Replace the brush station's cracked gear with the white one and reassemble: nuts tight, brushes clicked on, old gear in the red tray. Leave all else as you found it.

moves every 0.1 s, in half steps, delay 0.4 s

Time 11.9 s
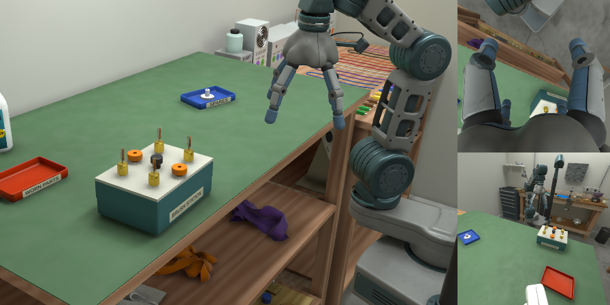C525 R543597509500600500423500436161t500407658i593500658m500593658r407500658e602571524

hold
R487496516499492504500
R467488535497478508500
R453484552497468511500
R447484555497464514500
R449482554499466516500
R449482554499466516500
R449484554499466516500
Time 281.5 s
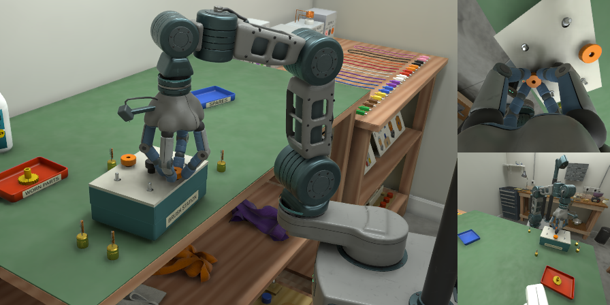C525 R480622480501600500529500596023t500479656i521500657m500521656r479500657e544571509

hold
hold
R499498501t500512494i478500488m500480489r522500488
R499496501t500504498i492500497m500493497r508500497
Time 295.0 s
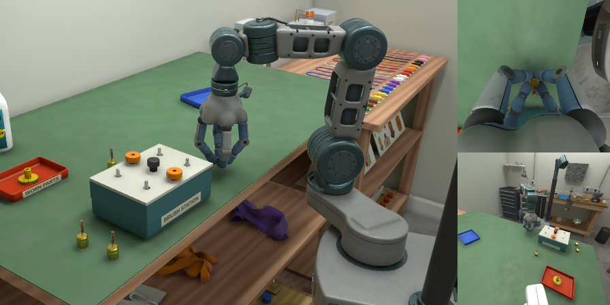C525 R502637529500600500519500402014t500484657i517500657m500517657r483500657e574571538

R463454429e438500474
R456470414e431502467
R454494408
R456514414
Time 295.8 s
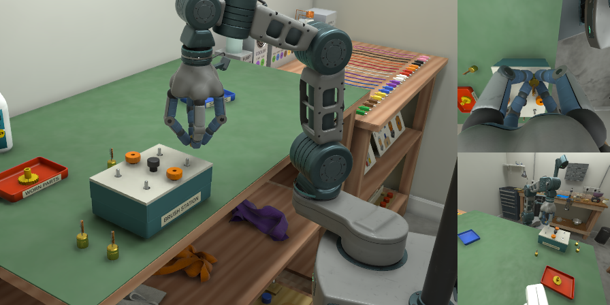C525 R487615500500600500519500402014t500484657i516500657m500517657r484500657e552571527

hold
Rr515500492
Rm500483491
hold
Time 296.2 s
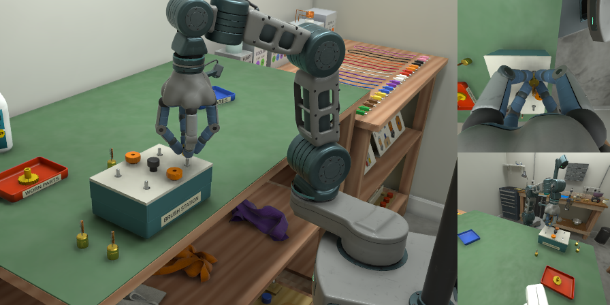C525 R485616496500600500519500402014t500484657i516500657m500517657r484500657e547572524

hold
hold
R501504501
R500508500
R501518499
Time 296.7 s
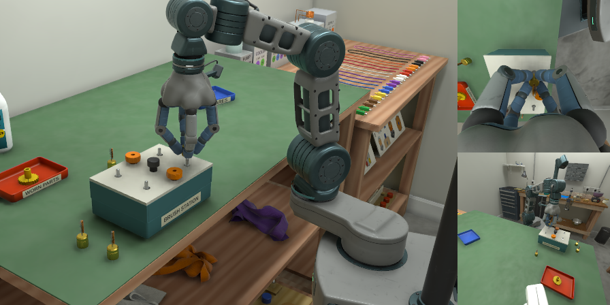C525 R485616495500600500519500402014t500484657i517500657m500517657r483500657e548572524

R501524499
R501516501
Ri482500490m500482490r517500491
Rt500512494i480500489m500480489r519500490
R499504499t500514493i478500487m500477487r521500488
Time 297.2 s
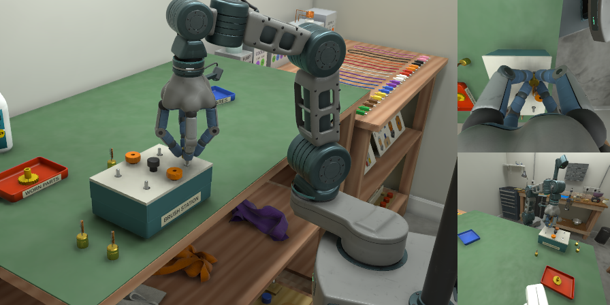C525 R485619495500600500519500402014t500484657i517500657m500517657r483500657e548572524

Ri477500486r522500487
R500512500
R500518500
R500522500500500500500
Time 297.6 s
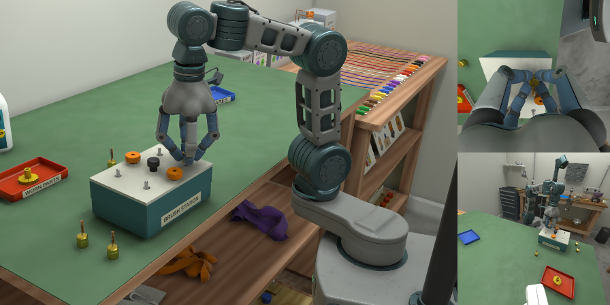C525 R485620495500600500519500402014t500484657i516500657m500517657r484500657e549572525

R500522500
Rt500515492m500477487
R499520501
hold
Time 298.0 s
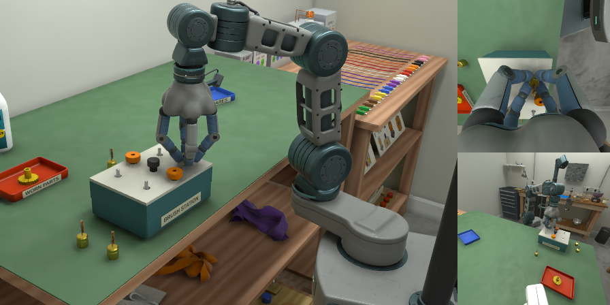C525 R485622495500600500519500402014t500484657i516500657m500517657r484500656e549572525

hold
R499504501
R499492501
R500492500
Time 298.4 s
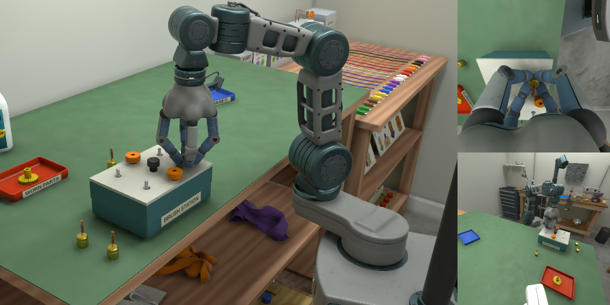C525 R485622495499600500519500402013t500485656i515500656m500516656r484500656e549571525

Rt500512494i481500490m500480489r519500490
Rt500514493i479500488m500478488r521500488
R500496500t500515492i477500487m500477487r522500487
Rt500511495i483500491m500482491r517500491
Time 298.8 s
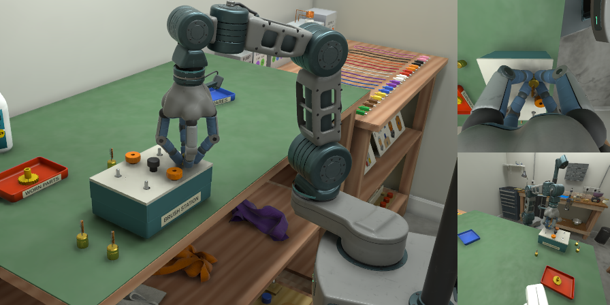C525 R485622495500600500519500402013t500485656i516500656m500517657r484500656e549572525

R500498500t500504498i494500497m500494497r506500497
R500500500t500499500i501500500m500501500r499500500
Rt500497500i503500500m500503500r497500500
Rt500495500i505500500m500505500r495500500
Rt500489500i510500500m500510500r490500500
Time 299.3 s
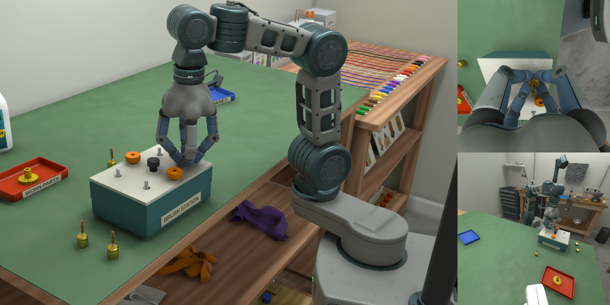C525 R485622495500600500519500402014t500484657i516500657m500517657r483500657e549572525

Rt500491500m500508500r492500500
Rt500497500i503500500m500502500r497500500
R500470500t500497500i504500500m500503500r496500500
R500426500m500503500
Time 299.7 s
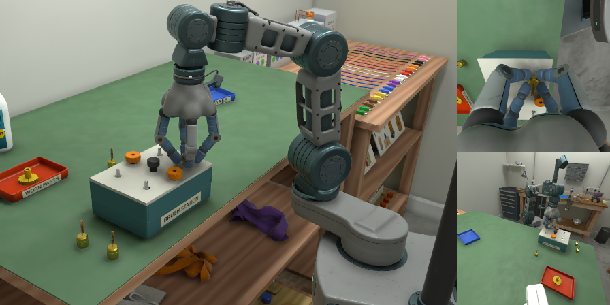C525 R485622495500600500519500402023t500480657i520500657m500521657r479500657e549572525

R494412503
R486424508
R472450520
R460476525
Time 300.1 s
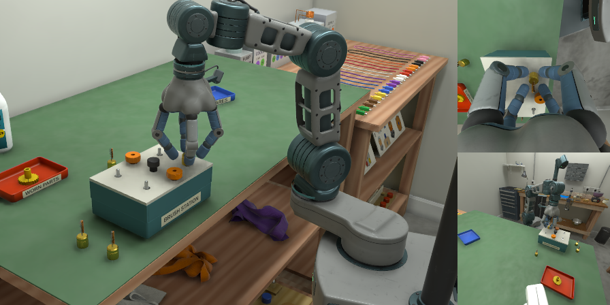C525 R485617496500600500519500402036t500472657i527500657m500527657r472500657e549572524

R450498532
R443512537
R435526542
R426540548
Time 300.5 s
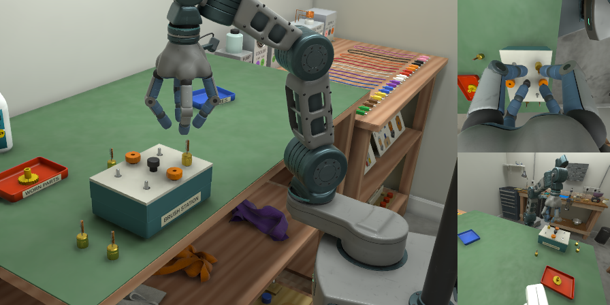C525 R481603498500600500519500402040t500471657i529500657m500530657r470500657e541572520

R423548551501502501500
R422550552
R422552549
R423556548
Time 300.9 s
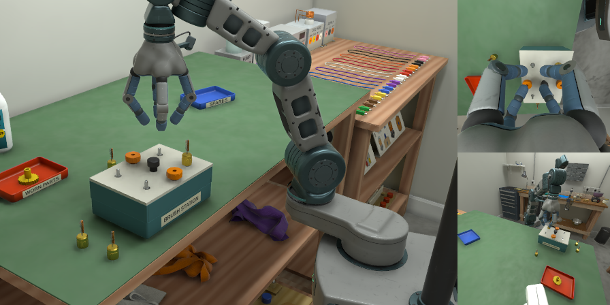C525 R468606506500600500519500402040t500471657i529500657m500530657r470500657e531576519

R428558546e442544515
R432560545501500504500e449544517
R452544534
R477520514501500504500
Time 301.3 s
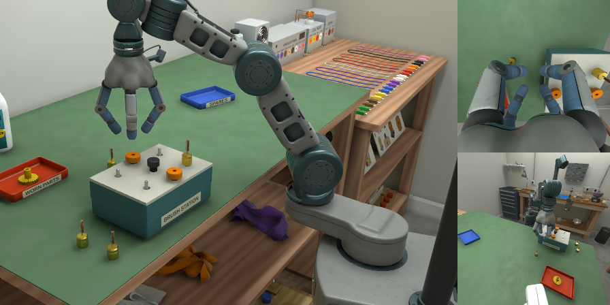C525 R451617517501600500519500402040t500471657i529500657m500530657r470500657e518582521

hold
hold
hold
hold
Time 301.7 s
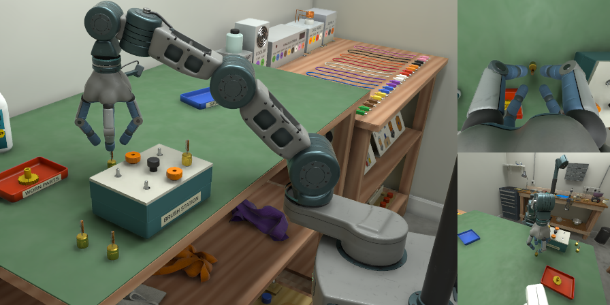C525 R439628525499600500519500402040t500471657i529500657m500530657r470500657e507591524

hold
hold
hold
R501506504499500499500t500504500i496500500m500496500r504500500
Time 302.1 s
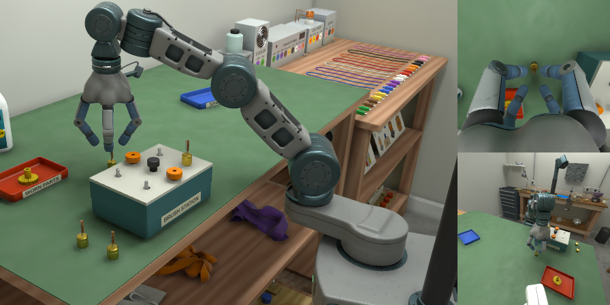C525 R439628525498600501519501402040t500471657i529500657m500530657r470500657e507590524

R504518507499500496500
R501546507499500496500t500499500i499500500m500499500r501500500
R500568503t500503499i494500498m500493498r506500498
R501562501t500499500i501500500m500499500r499500500
R503542500t500504499i494500498m500493498r506500498
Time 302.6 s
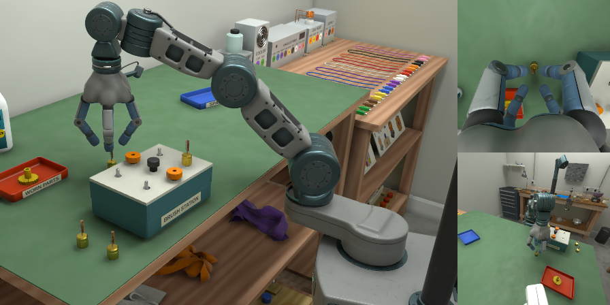C525 R439628525498600500519501402039t500472657i529500657m500529657r471500657e507590524

R501522499t500508497i488500495m500489495r511500495
Rt500511496i484500493m500484493r516500493
Rt500496501i505500502m500505502r495500502
Rt500493503i510500504m500511504r491500504
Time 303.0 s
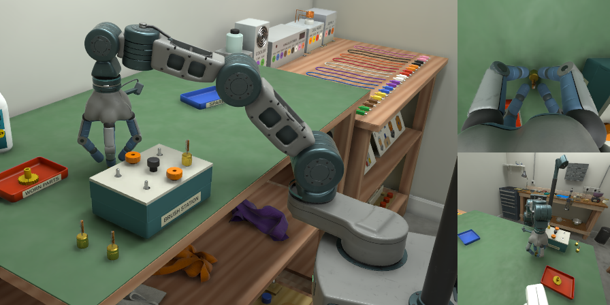C525 R440640526501600500519500402031t500474657i524500656m500524657r475500656e510590527

Rt500495502i506500503m500506503r494500503
Rt500506498i492500497m500491497r508500497
Rt500502501i498500501m500498501r501500501
Rt500502501i498500501m500498501r502500501
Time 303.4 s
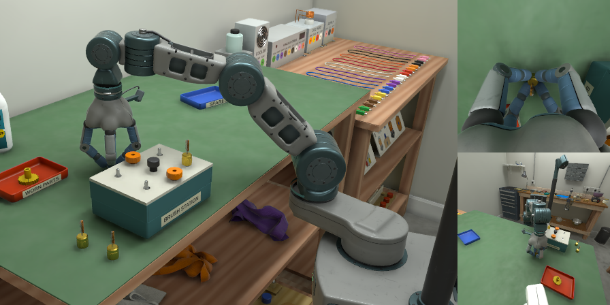C525 R440643526500600500519500402018t500480655i518500654m500517654r481500654e511590527

Rt500501502i500500502m500499502r500500502
Rt500504501i497500501m500497501r503500501
Rt500505500i496500500m500496500r504500500
Rt500506500i495500500m500495500r504500500
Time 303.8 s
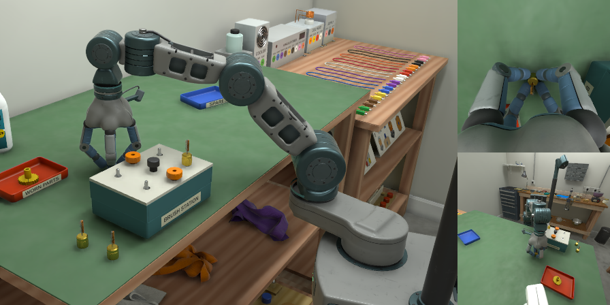C525 R440643526500600500519500402021t500479656i519500655m500518655r480500655e511590527

Rt500501499i497500500m500499500r502500500
Rt500507497i491500496m500490495r509500496
Rt500513493i482500490m500481489r518500490
Rt500517491i476500485m500475485r524500486
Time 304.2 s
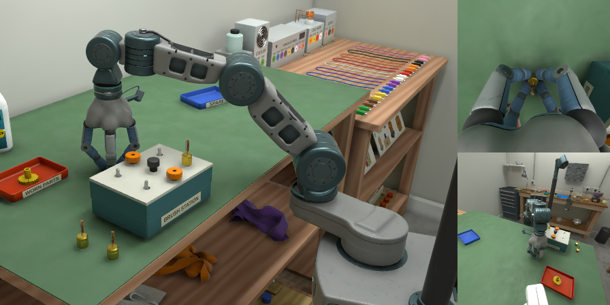C525 R440643526500600500519500402018t500481658i518500658m500518658r481500657e511590527

Ri477500486r522500487
hold
Rt500515492i478500487r522500487
hold
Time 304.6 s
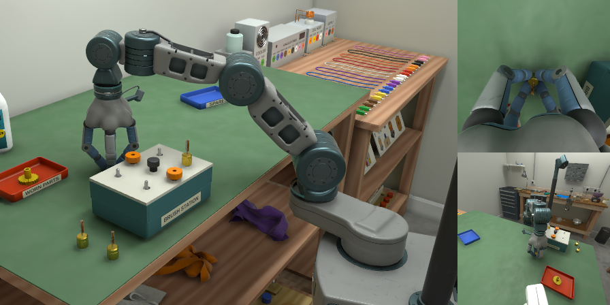C525 R440643526500600500519500402015t500482658i516500657m500516658r482500657e511590527

hold
R509456494
R520414486
R537402475
R550412465
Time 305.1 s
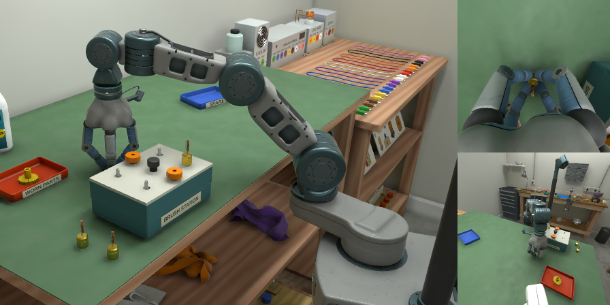C525 R440643526500600500519500402014t500483657i516500657m500516657r483500657e511590527

R560420461
R565430455
R575448448
R581466445
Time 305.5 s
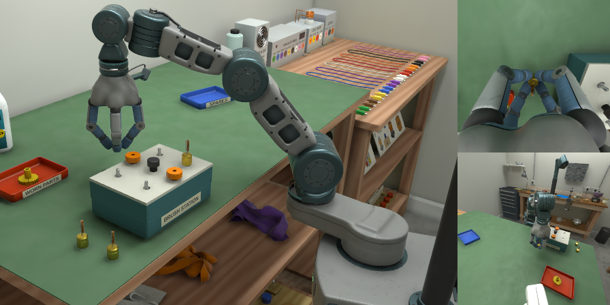C525 R445626522500600500519500402014t500483657i516500657m500516657r483500657e512587525

R569486454
R550502468
R527520482
R514526492
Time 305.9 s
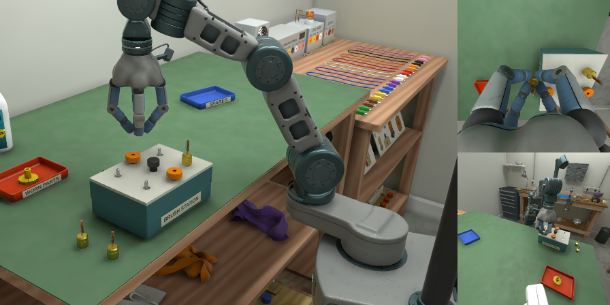C525 R460613512500600500519500402014t500483657i516500657m500516657r483500657e523579521

R506518497
hold
hold
R500500500
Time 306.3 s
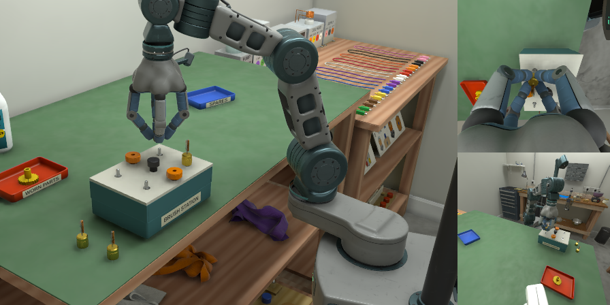C525 R469615506500600500519500402014t500483657i516500657m500516657r483500657e535575522

hold
hold
hold
hold
R500504500
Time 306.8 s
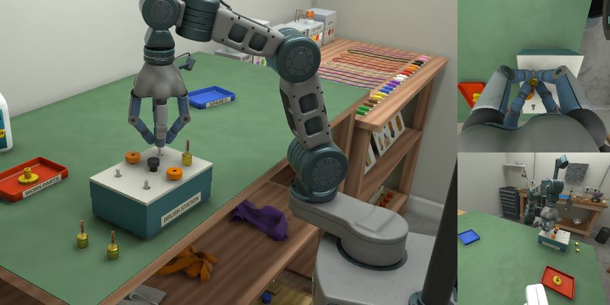C525 R470616505500600500519500402014t500483657i516500657m500516657r483500657e536574522

R500510500
R500518500
R500524500
R500518500
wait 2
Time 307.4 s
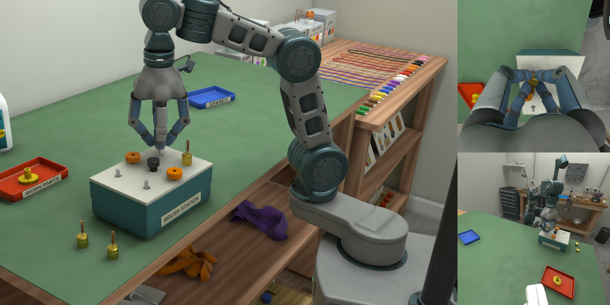C525 R470618505500600500519500402014t500483657i516500657m500516657r483500657e536574522

R500514500
R500522500
R500526500
R500528500
R500522500
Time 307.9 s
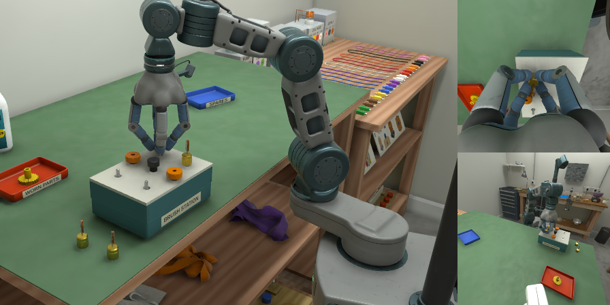C525 R470620505500600500519500402013t500483657i516500657m500516657r483500657e537574523

R500518500501500499500
hold
hold
hold
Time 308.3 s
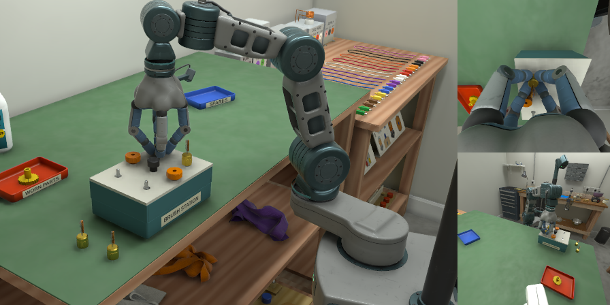C525 R470622505499600500519500402013t500484657i515500656m500515657r483500656e538574523

R500504500
R500494500
R500492500
R500494500
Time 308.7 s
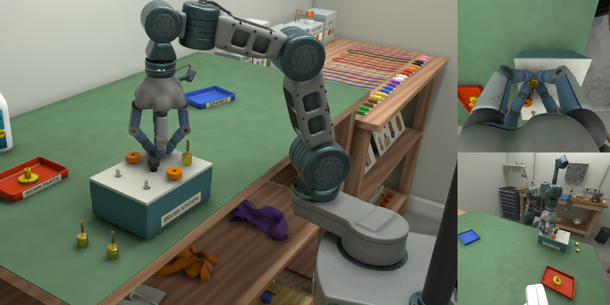C525 R470622505499600500518500402013t500484657i515500656m500515657r483500656e538574523

R500496500
hold
Rt500511494i483500490m500483490r516500491
R500498500t500504498i494500497m500494497r506500497
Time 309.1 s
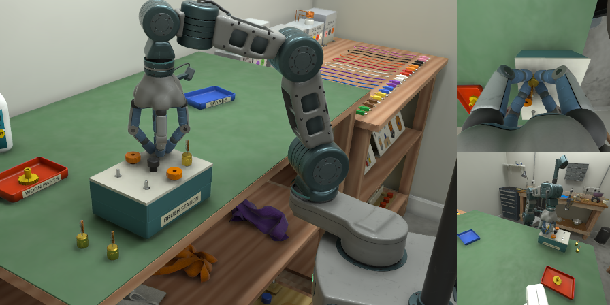C525 R470622505500600500519500402013t500484657i515500657m500515657r483500656e537574523

R500500500t500499500i501500500m500501500r499500500
Rt500497500i503500500m500503500r497500500
Rt500495500i505500500m500505500r495500500
Rt500490500i511500500m500511500r490500500
Rt500492500i509500500m500509500r493500500
Rt500496500
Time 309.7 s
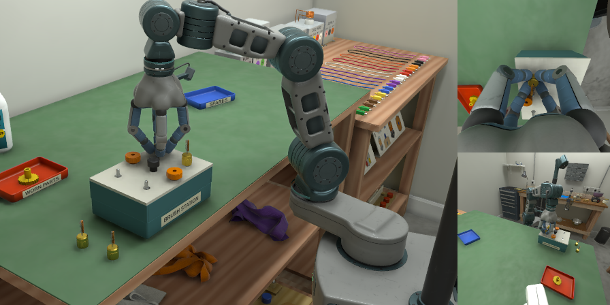C525 R470622505500600500519500402015t500482657i517500657m500517657r482500657e537574523

R500496500t500497500i504500500m500504500r497500500
R500460500
R499420499
R496412490500500503500
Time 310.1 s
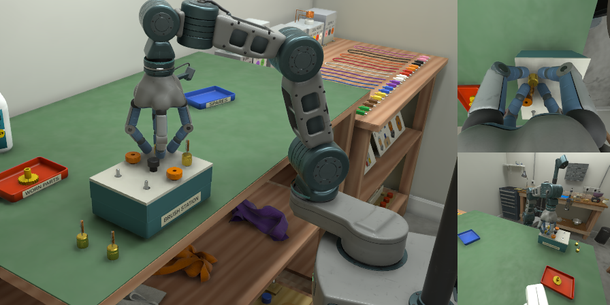C525 R470622505500600500519500402034t500473657i526500657m500526657r474500657e537574523

R492430480
R482458465500500503500
R472484449501500504500
R462506431500500506500
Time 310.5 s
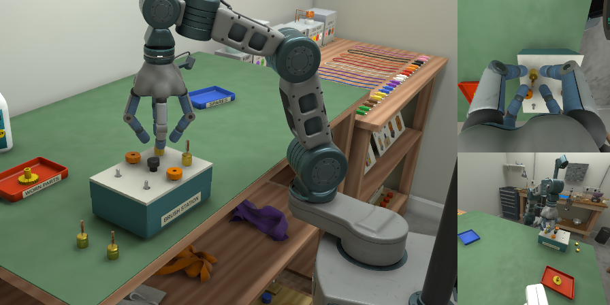C525 R470613505500600500519500402040t500470657i529500657m500529657r471500657e535575521

R455520415
R452530409
R449536409499500501500
R451536411497500506500
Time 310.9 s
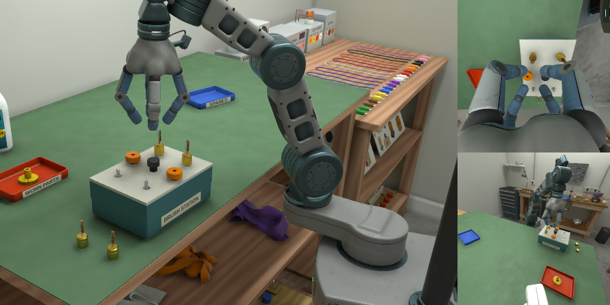C525 R466603498497600500519501402040t500470657i529500657m500529657r471500657e527576514

R452538412497500508500
R454544414497500508500
R455550418497500506500
R461562426
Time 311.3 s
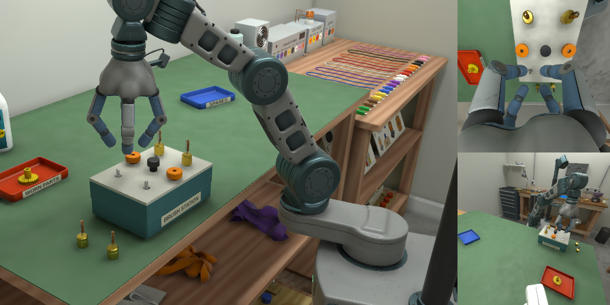C525 R456609479495600499519500402040t500470657i529500657m500530657r471500657e517581502

R465570436499500499500
R479548462
R492518486
hold
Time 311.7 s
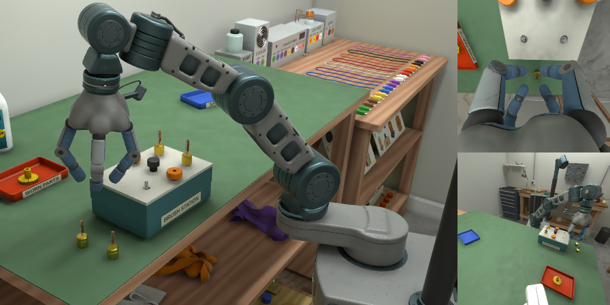C525 R446618461491600498519499402040t500470657i529500657m500530657r471500657e509587490

hold
hold
R500500500
hold
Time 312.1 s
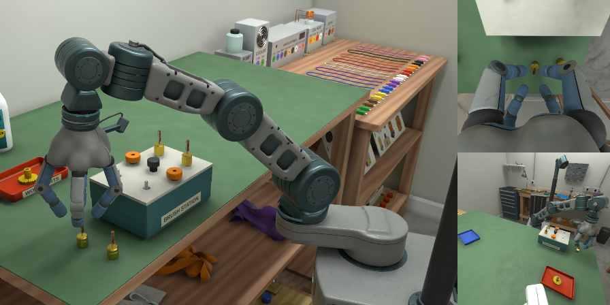C525 R441628452492600497519499402040t500470657i529500657m500530657r471500657e505591484

hold
hold
R500544500504500490500t500504500i496500500m500495500r504500500e489518497
R499582501506500483500e477530494
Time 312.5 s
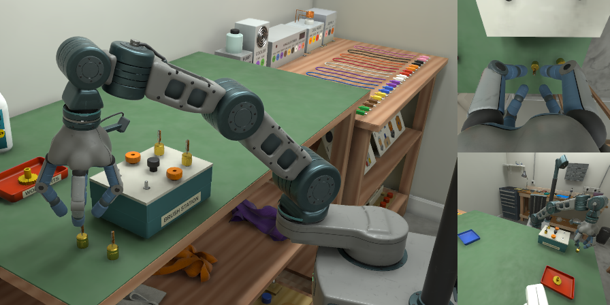C525 R441628452492600497519499402040t500470657i529500657m500530657r471500657e505591484

R497578500504500487500t500504500i496500500m500495500
R500546503t500504500i496500500m500495500r504500500
R504518501500500500500t500504500i496500500m500495500
Rt500504500i496500500m500495500r504500500
Rt500504500i496500500m500495500r504500500
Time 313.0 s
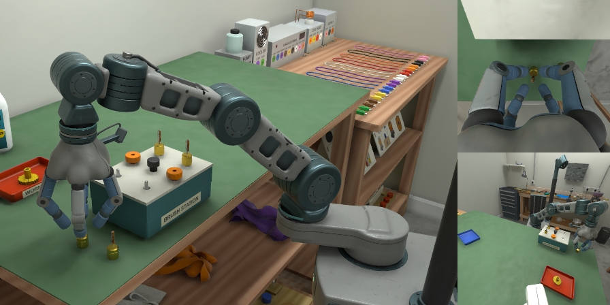C525 R441637452498600499519500402034t500473657i527500657m500526657r473500657e503594484

Rt500504500i496500500m500495500
Rt500504500i496500500m500495500r504500500
Ri496500501m500497500r504500501
Rt500499500i496500500m500500499
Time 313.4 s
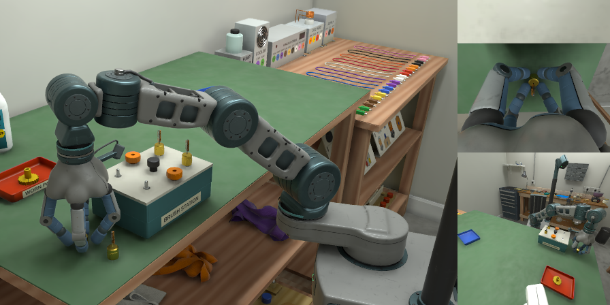C525 R441643452500600500518500402024t500478657i522500657m500521657r477500657e503595485

Rt500503498i496500498m500494497r503500498
Rt500510495i488500493m500484492r512500493
Rt500515493i480500488m500477488r520500488
R500492500t500516492i478500487m500476486r522500487
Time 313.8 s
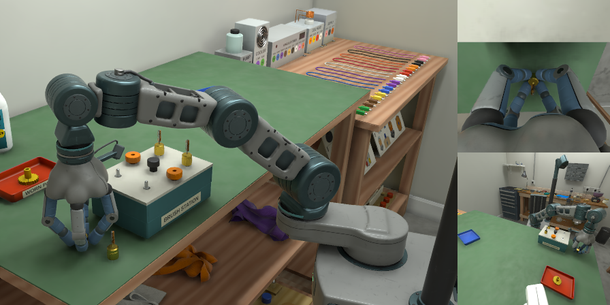C525 R441643452500600500518500402017t500481658i518500658m500517658r481500657e503595485

R500454500499500507500
R501414501496500516500i480500488
R506396509494500520500
R508400517493500518500
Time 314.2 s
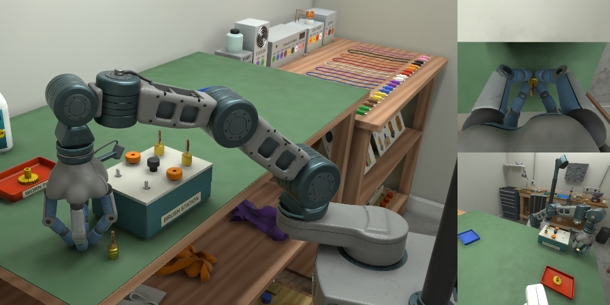C525 R441643452500600500518500402014t500483657i516500656m500515657r483500657e503595485

R514420534496500513500
R525442557500500503500
R532466581504500490500
R535484592507500482500e507492541
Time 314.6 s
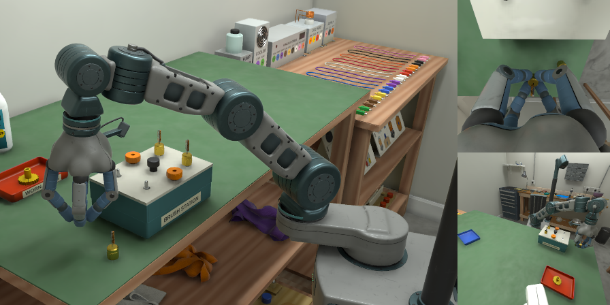C525 R441628453491600498518499402013t500483657i516500656m500515657r483500656e506591486

R535504589506500480500e508494548
R532516581504500482500
R521514550503500489500
R507506516
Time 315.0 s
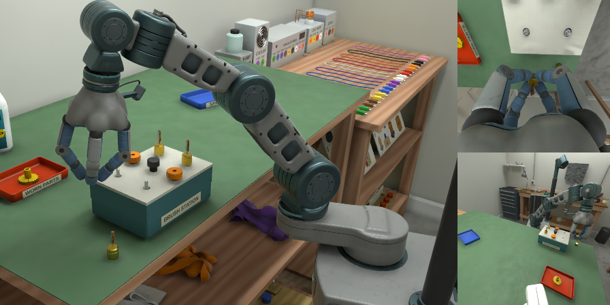C525 R446614464488599497519499402013t500483657i516500656m500515657r483500656e511585493

hold
R500500500501500499500
hold
hold
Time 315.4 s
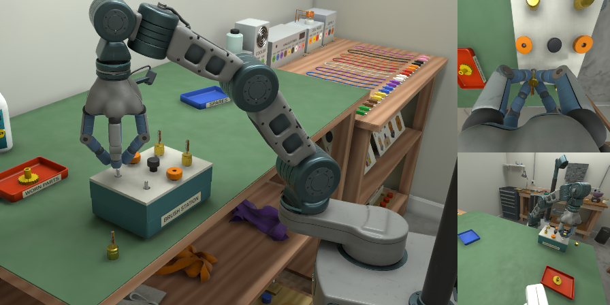C525 R452616480499600500518500402013t500483657i516500656m500515657r483500656e514583502

hold
R500500500
hold
hold
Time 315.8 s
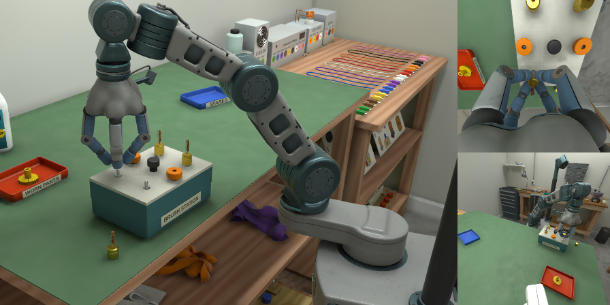C525 R452616480500600501519501402013t500483657i516500656m500515657r483500656e513584502

hold
R501504501
R501510501497500500500
R501518501
R500524503
R500518500
